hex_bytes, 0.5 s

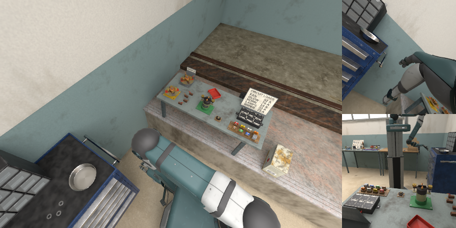R -125 897 212, -40 88 26, -69 -48 55, 96, tips 15 -12 123, 21 106 124, 4 106 125. Base. Camera 1101, 0 82 57, 100 0 0

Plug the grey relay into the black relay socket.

7FD7FD7FD800800800000800800800800800800800800800DED73747F
